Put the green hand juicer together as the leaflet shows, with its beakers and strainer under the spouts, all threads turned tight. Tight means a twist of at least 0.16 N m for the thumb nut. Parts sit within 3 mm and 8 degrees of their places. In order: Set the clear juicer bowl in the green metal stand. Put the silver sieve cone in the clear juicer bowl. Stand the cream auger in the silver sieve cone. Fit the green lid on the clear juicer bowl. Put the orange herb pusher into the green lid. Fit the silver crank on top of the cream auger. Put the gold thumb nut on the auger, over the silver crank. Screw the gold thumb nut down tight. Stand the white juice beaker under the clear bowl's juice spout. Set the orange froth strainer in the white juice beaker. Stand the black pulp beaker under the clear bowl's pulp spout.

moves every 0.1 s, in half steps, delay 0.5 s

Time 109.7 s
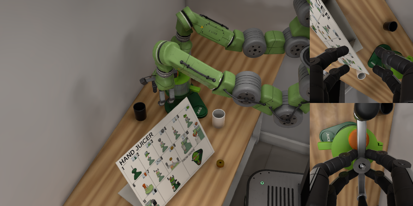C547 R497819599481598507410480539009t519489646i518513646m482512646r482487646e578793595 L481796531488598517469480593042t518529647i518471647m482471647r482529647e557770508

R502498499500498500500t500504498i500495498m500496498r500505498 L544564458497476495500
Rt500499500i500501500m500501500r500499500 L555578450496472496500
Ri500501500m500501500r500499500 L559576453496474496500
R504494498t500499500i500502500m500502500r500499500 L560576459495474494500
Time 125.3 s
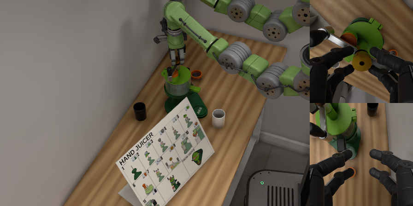C547 R493811643484590459412506548028t519478647i518522646m482522646r482478646e569773630 L496814600499600500469500595025t518521646i518480647m482480647r482521646e552773550

L504498494500394500500
L504498496500394500500
L504498496500394500500
L504496496500394500500
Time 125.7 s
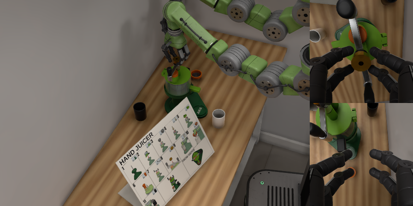C547 R493811643484590459412506548028t519478647i518522646m482522646r482478646e569773630 L496814600500600500411500545025t518521646i518480647m482480647r482520646e551776550

L504498496502394499500
L504498496502394499500
L504496494500394500500
L504496494500394500500
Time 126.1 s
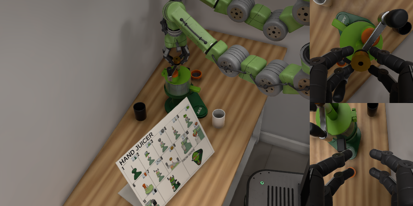C547 R493811643484590459412506548028t519478647i518522646m482522646r482478646e569773630 L496814600500600500405500469025t518521646i518480647m482480647r482520646e551776551

L504498496500394500500
L504498494500394500500
L505498493500394500500
L505498493500392500500
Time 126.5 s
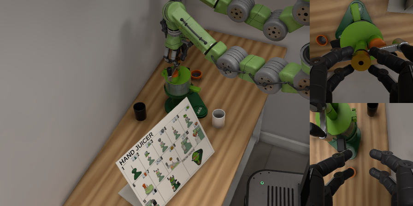C547 R493811643484590459412506548028t519478647i518522646m482522646r482478646e569773630 L496814600500600500454500411025t518521646i518480647m482480647r482520646e551778551

L506496495500394500500
L504496496501394502500
L506498495501394502500
L506496495500400500500
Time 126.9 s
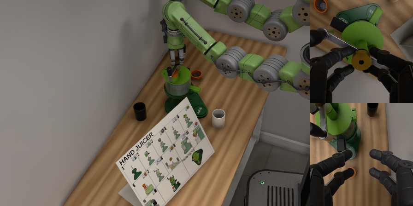C547 R493811643484590459412506548028t519478647i518522646m482522646r482478646e569773630 L496814600500600500529500404025t518521646i518480647m482480647r482520646e550779551

L505496493502438499500
L504496494502476499500
L504498494500496500500
hold
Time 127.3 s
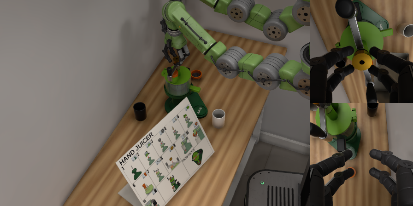C547 R493811643484590459412506548028t519478647i518522646m482522646r482478646e569773630 L496814600499600500592500461025t518521646i518480647m482480647r482520646e551779551

hold
hold
hold
L508498494
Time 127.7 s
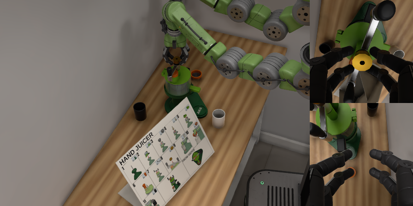C547 R493811643484590459412506548028t519478647i518522646m482522646r482478646e569773630 L496814600500600500599500489025t518521646i518480647m482480647r482520646e550779551

hold
hold
hold
Lt500496500i500505500m500505500r500495500
L506496495500502500500
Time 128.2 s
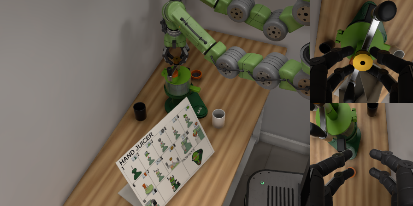C547 R493811643484590459412506548028t519478647i518522646m482522646r482478646e569773630 L496814600500600500599500488025t518521646i518480647m482480647r482520646e550779551

Lt500496500i500505500m500505500r500495500
L505496493501504502500t500499499i500502499m500502499r500498499
Lt500494498i500508497m500508497r500492497
L505496493500510500500t500491497i500513495m500513495r500487495
L506496495500546500500i500510496m500511496r500490496
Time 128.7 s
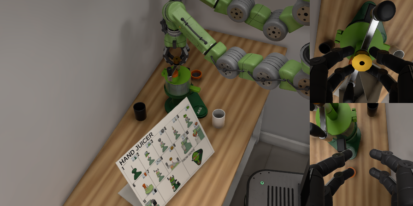C547 R493811643484590459412506548028t519478647i518522646m482522646r482478646e569773630 L496814600500600500599500488019t518518646i518483647m482483647r482517646e550779551

L506496495500588500500i500509497r500492497
L506496495500608500500
L505496493500612500500t500493497i500510496m500510496r500491496
L505496493500614500500t500491497i500512495m500512495r500489496
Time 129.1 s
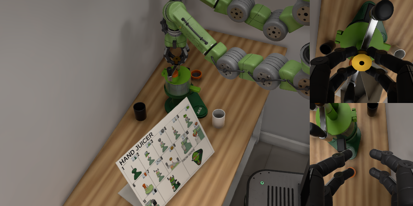C547 R493811643484590459412506548028t519478647i518522646m482522646r482478646e569773630 L496814600500600500598500480010t519514646i518488645m482488645r482511645e551779551

L505496493500614500500t500490496i500514494m500513494r500487495
L505496493500614500500
L505496493500612500500t499492497i500513495m500512495
L505496493500612500500t499494498i500511496m500511496r500490496
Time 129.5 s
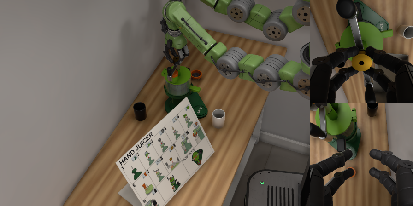C547 R493811643484590459412506548028t519478647i518522646m482522646r482478646e569773630 L496814600500600500564500423009t519514645i518488645m482489645r482511645e551779551

L505496493500612500500t499495498i500510496m500509497r500492497
L505496493500614500500t499496499i500508497m500507498r500493498
L505496493500614500500t499497499i500506498m500505498r500496499
L505498493500614500500t499498500i500504499m500503499r500497500
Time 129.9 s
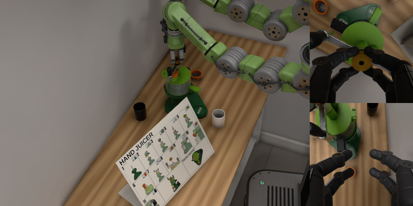C547 R493811643484590459412506548028t519478647i518522646m482522646r482478646e569773630 L496814600500600500487500401006t519511645i518489645m482490645r482510644e551778551

L505498493501612502500t499499500i500503500m500502500r500499500
L505498493501612502500i500502500m500501500r500499500
L504498494498612501500t499500500i500501500r500500499
L504498494498612501500m500499500r500501500
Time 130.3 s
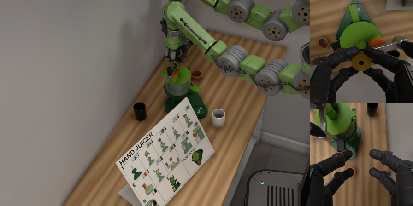C547 R493811643484590459412506548028t519478647i518522646m482522646r482478646e569773630 L497814600501600500413501451007t519512646i518488646m482489645r482511645e551776550

L504498494500614500500i500500499
L504498494500614500500t499500500
L504498494500612500500
L504498494500612500500i500500501
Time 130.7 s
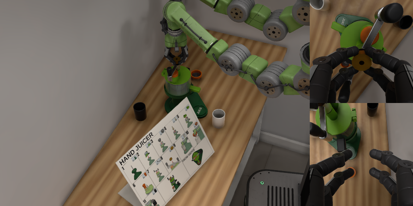C547 R493811643484590459412506548028t519478647i518522646m482522646r482478646e569773630 L497814600500600500402500520009t519513646i518488646m482489646r482511646e552773550

L504498494500614500500
L504498494500614500500
L504498496500612500500i500499500m500498501
L504498496500612500500e500490500
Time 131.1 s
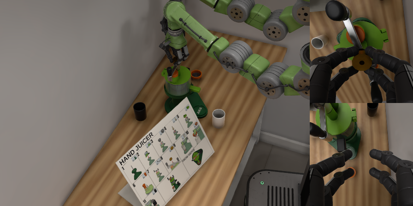C547 R493811643484590459412506548028t519478647i518522646m482522646r482478646e569773630 L497814600500600499458501591010t519513647i518488646m482489646r482512646e553769549

L504500496502612499500r500501501e498500501
L504500496502612499500m500499500e496500500
L504500496500606500500r500501500
L504500496500568500500
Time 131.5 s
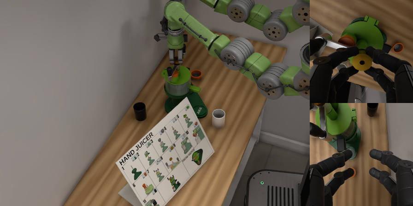C547 R493811643484590459412506548028t519478647i518522646m482522646r482478646e569773630 L497814600500600499528501596010t519514647i518488647m482488646r482512646e554764548

hold
L504498494500504500500
hold
hold
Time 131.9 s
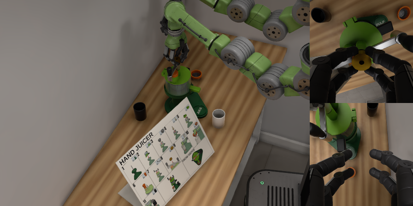C547 R493811643484590459412506548028t519478647i518522646m482522646r482478646e569773630 L497814600500600500589500546010t519513647i518487646m482488646r482513646e554764548

L504498494500498500500t500501500
L504498494500496500500t500502500i500498500m500498500r500502500
Lt500505500i500495500m500495500r500505500
L504498496500488500500t499507500i500493500m500493500r500507500
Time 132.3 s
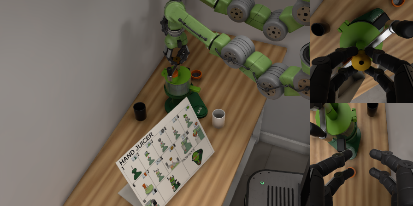C547 R493811643484590459412506548028t519478647i518522646m482522646r482478646e569773630 L497814600500600500594500535010t519513646i518487646m482487646r482513646e554763548

L504498494500452500500i500493501m500493501r500506501
L504498496500414500500i500495500
L504498496500394500500i500498500m500498500
L503500496500390500500
L503500496501388502500
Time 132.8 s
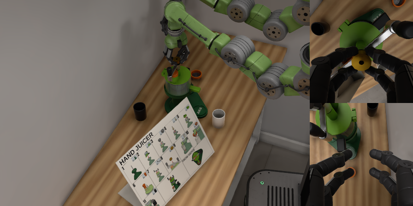C547 R493811643484590459412506548028t519478647i518522646m482522646r482478646e569773630 L497814600500600500593500537016t519516646i518485646m482485646r482516646e554763548

L503498496501388502500
L504498496500390500500
L504498496500390500500
L503498496500390500500
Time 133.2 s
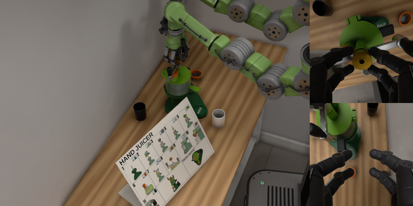C547 R493811643484590459412506548028t519478647i518522646m482522646r482478646e569773630 L497814599500600500554500584025t518520646i518479646m482479647r482520647e553767549

L503498496500390500500
L503498496500390500500
L504498496500390500500
L504496496501390502500
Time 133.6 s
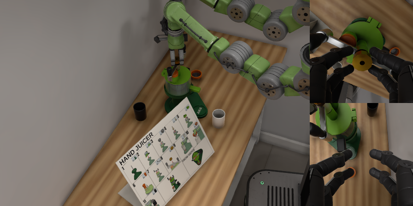C547 R493811643484590459412506548028t519478647i518522646m482522646r482478646e569773630 L497814600500600500476500597025t518520646i518479646m482479646r482520647e553771549

L504498496501388502500
L504498496502390499500e494504501
L504498496502390499500
L504498494500390500500
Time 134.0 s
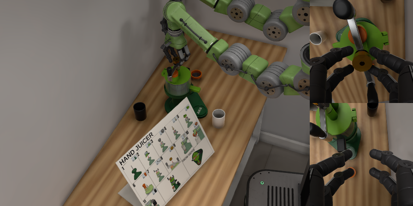C547 R493811643484590459412506548028t519478647i518522646m482522646r482478646e569773630 L497814600500600499409500541025t518520646i518479646m482479646r482520647e552774550

L504498494500390500500
L504498496500390500500
L504498496500390500500
L504498496502390499500
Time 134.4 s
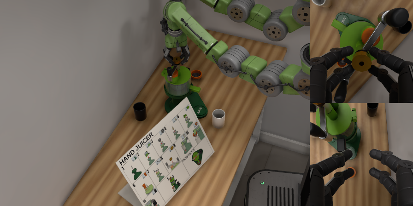C547 R493811643484590459412506548028t519478647i518522646m482522646r482478646e569773630 L497814600500600500408500462025t518520646i518479646m482479646r482520647e552777550

L504496496502388499500
L504496494500388500500
L504496494500390500500
L506498495500390500500
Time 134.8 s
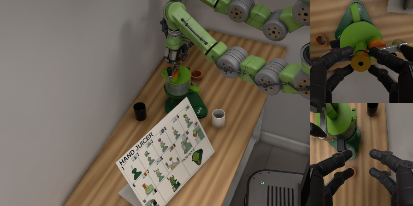C547 R493811643484590459412506548028t519478647i518522646m482522646r482478646e569773630 L497814600500600500454500411025t518520646i518479646m482479646r482520647e551778551

L505496493500390500500
L505498493500390500500
L504496496501396502500
L506496495501434502500
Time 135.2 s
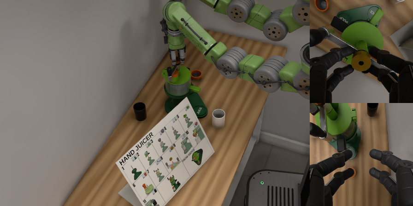C547 R493811643484590459412506548028t519478647i518522646m482522646r482478646e569773630 L497814600500600500533500406025t518520646i518479646m482479646r482520647e551779551

hold
L505498493
L504498494500500500500
hold
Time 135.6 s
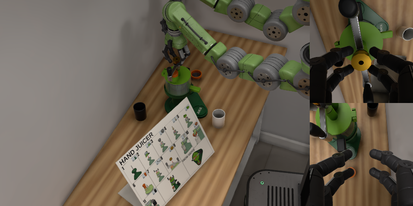C547 R493811643484590459412506548028t519478647i518522646m482522646r482478646e569773630 L496814600500600500591500458025t518520646i518479646m482479646r482520647e551779551

hold
L506496495t500498500i500502500m500502500r500497500
L506496495500502500500t500496500i500505500m500504500r500494500
L506496495500504500500t500496500m500504500
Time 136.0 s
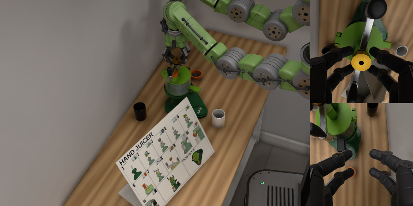C547 R493811643484590459412506548028t519478647i518522646m482522646r482478646e569773630 L497814600499600500597500477025t518520646i518479646m482479646r482520647e551780551

Lt500496500i500505500m500504500
L505498493502502499500t500499500i500501500m500501500r500497499
L505498493500510500500t500497499i500506498m500506498r500492497
L505498493500548500500t500496498i500508497m500507497r500490496
L506498495500584500500i500507497m500506498r500492497
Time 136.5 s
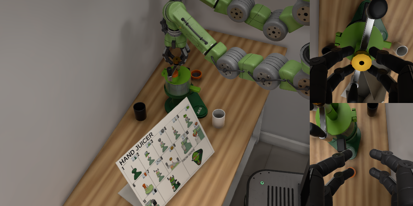C547 R493811643484590459412506548028t519478647i518522646m482522646r482478646e569773630 L496814600500600500597500476020t518518646i518482646m482482646r482517647e551779551

L506496495500578500500t500495498i500509497m500507498r500491497
L506496495500554500500t500494498i500510496m500508497r500490496
L506496495500540500500
L506496495500538500500i500509497
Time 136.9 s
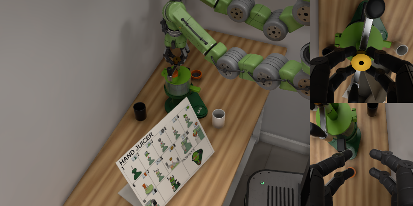C547 R493811643484590459412506548028t519478647i518522646m482522646r482478646e569773630 L497814600500600500595500469014t518515646i518485646m482486645r482513646e551779551

L506496495500538500500
L506496495500542500500
L505496493500566500500
L505496493500594500500
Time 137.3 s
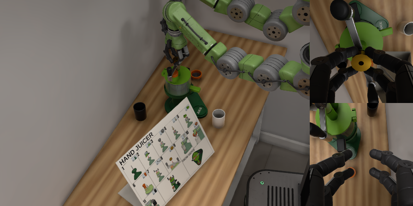C547 R493811643484590459412506548028t519478647i518522646m482522646r482478646e569773630 L497814600500600500569500427009t519512645i518487645m482488645r482511645e551779551

L506496495500610500500
L506496495500614500500t500494498i500511496m500510497r500489496
L506496495500612500500t500493497i500512495m500511496r500488495
L506496495500612500500t500493497i500513495m500512496r500487495
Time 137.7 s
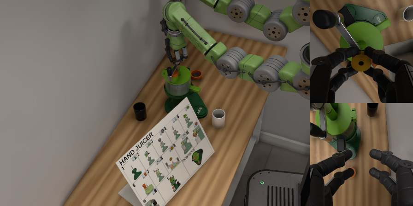C547 R493811643484590459412506548028t519478647i518522646m482522646r482478646e569773630 L497814600500600500543500410008t519512645i518488645m482488645r482511645e551779551

L505496493500614500500t499494498i500511496m500510497r500489496
L505496493500612500500t499496499i500509497m500507498r500491497
L505496493500612500500t499497499i500507498m500506498r500493497
L505496493500614500500t499498499i500505498m500504498r500495498
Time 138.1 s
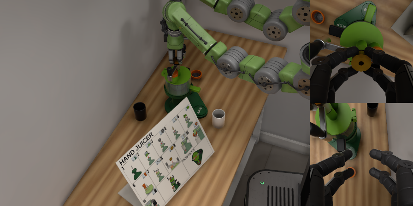C547 R493811643484590459412506548028t519478647i518522646m482522646r482478646e569773630 L497814600500600500466500406007t519511645i518488645m482489645r482511645e551778551

L505498493500614500500t499499500i500503499m500502499r500497499
L504498494500612500500t499500500i500502499m500501500r500498499
L504496494500612500500i500501499m500500501r500498499
L504498494501612502500i500501500m500499500r500499499
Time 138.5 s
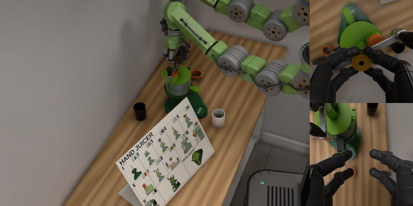C547 R493811643484590459412506548028t519478647i518522646m482522646r482478646e569773630 L497814600500600500408500461006t519511645i518489646m482489645r482511646e552775550

L504498494501614502500t499500500i500499500m500499500r500499500
L504498496498612501500
L504498496498612501500m500498500r500499500
L504498496500614500500m500498501
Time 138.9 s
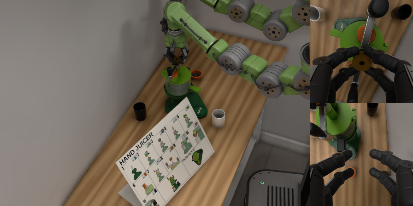C547 R493811643484590459412506548028t519478647i518522646m482522646r482478646e569773630 L497814600500600500409500541008t519512646i518488646m482489646r482512646e553772550

L504498496500614500500t500500501
L504498496500612500500e497486499
L504498496500612500500
L504498496500612500500t499501500e497494499
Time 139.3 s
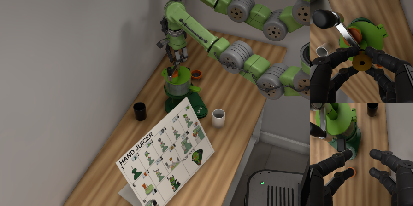C547 R493811643484590459412506548028t519478647i518522646m482522646r482478646e569773630 L497814600499600499478501598009t519513646i518488646m482488646r482513646e554768549

L504498496500614500500
L506498495500606500500e498488501
L506498495500568500500e496490502
Lr500501500
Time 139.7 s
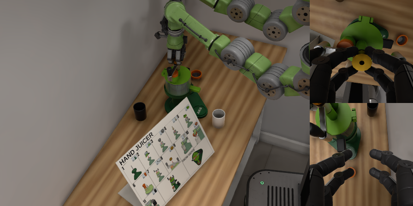C547 R493811643484590459412506548028t519478647i518522646m482522646r482478646e569773630 L497814600499600500557501582009t519512646i518487646m482487646r482513646e554765548

hold
hold
L504498494t500502500i500500501
L504498494500496500500t500504500i500497500m500497500r500503500
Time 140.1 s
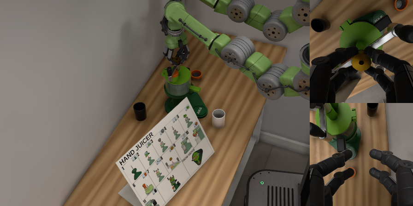C547 R493811643484590459412506548028t519478647i518522646m482522646r482478646e569773630 L497814600499600500596501530010t519512646i518486646m482487646r482513646e555763548

Lt500507500i500495500m500494500r500506500
L504500494500490500500t499507500i500494500m500493500r500507500
L504498494500454500500i500494500m500494500
L502498495500416500500i500495500m500497500
L503498496502398499500i500498500m500499500
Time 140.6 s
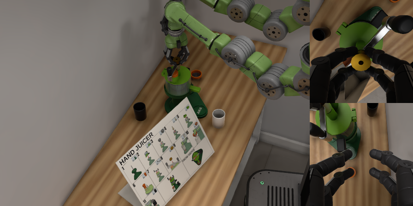C547 R493811643484590459412506548028t519478647i518522646m482522646r482478646e569773630 L497814600499600500597501525012t519514646i518486647m482486646r482514646e555763548

L503500496500394500500i500500501
L503500496500394500500i500501500
L504496498501394502500
L504498496501392502500
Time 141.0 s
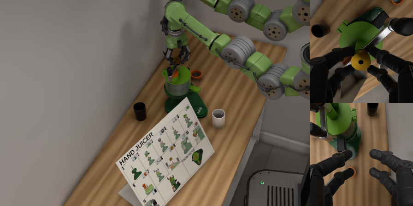C547 R493811643484590459412506548028t519478647i518522646m482522646r482478646e569773630 L497814599500600500589501546024t518520646i518480646m482480646r482520646e554765548

L504498496500394500500
L504498496502394499500
L503498496502394499500
L503500496500394500500
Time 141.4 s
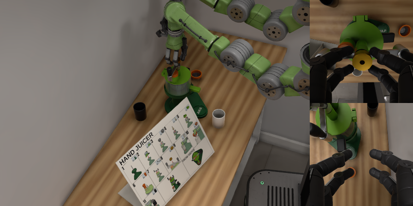C547 R493811643484590459412506548028t519478647i518522646m482522646r482478646e569773630 L497814600500600500531500595026t518521646i518479647m482479646r482521646e553769549

L503496496500394500500
L504498496500394500500
L504498496500394500500
L504498496500394500500
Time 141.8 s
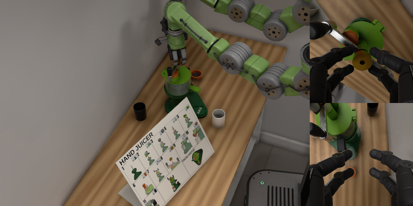C547 R493811643484590459412506548028t519478647i518522646m482522646r482478646e569773630 L497814600500600500455500589025t518521646i518479647m482479646r482521646e553773549

L504498496501394502500
L504498494500394500500
L503496496502394499500e496496502
L503496496502394499500
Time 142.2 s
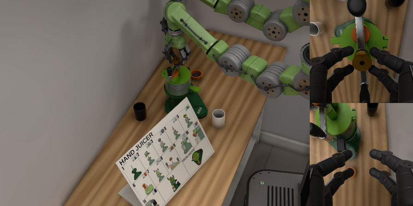C547 R493811643484590459412506548028t519478647i518522646m482522646r482478646e569773630 L497815600500600500405500532025t518521646i518479647m482479646r482521646e552776550

L504498496500394500500
L505500493500394500500
L504498496501394502500
L504498494500394500500
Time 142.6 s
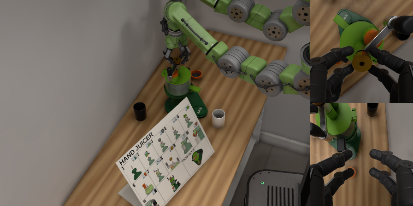C547 R493811643484590459412506548028t519478647i518522646m482522646r482478646e569773630 L497814600500600500414500448025t518521646i518479647m482479646r482521646e552777551

L504496496502394499500
L504496494502394499500
L504496494500394500500
L505498493500394500500
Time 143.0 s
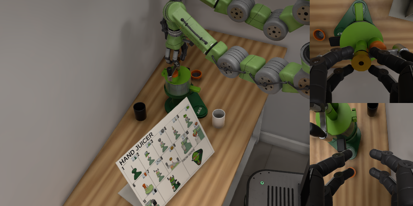C547 R493811643484590459412506548028t519478647i518522646m482522646r482478646e569773630 L497815600500600500466499406025t518521646i518479647m482479646r482521646e551779551

L506496495501392502500
L506498495501392502500
L504496496500402500500
L506498495502438499500
